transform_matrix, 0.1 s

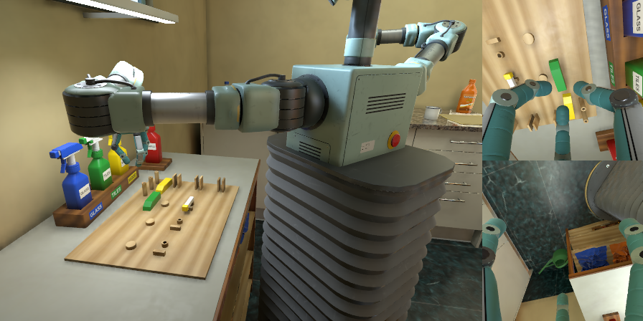R 307 -388 312, 0 0 -100, 0 100 0, 142, tips 0 -82 147, 71 41 147, -71 41 147. L 424 446 179, 0 1 -100, 44 90 1, 32, tips 0 24 147, 21 -12 147, -21 -12 147. Base. Camera -418 627 494, 77 -52 -36, -55 -83 2
right matrix: -1.000 0.001 -0.001 0.307 0.001 1.000 0.001 -0.388 0.001 0.001 -1.000 0.312; gripper: 0.142; thumb: 0.000 -0.082 0.147; index: 0.071 0.041 0.147; middle: -0.071 0.041 0.147
left matrix: -0.898 0.439 0.001 0.424 0.439 0.898 0.007 0.446 0.002 0.006 -1.000 0.179; gripper: 0.032; thumb: 0.000 0.024 0.147; index: 0.021 -0.012 0.147; middle: -0.021 -0.012 0.147
base: 0.000 0.000 0.000

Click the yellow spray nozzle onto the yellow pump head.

right matrix: -1.000 0.001 -0.001 0.306 0.001 1.000 0.001 -0.388 0.001 0.001 -1.000 0.312
left matrix: -0.932 0.362 -0.001 0.403 0.362 0.932 0.000 0.394 0.001 0.000 -1.000 0.141; gripper: 0.033; thumb: 0.000 0.025 0.147; index: 0.022 -0.011 0.147
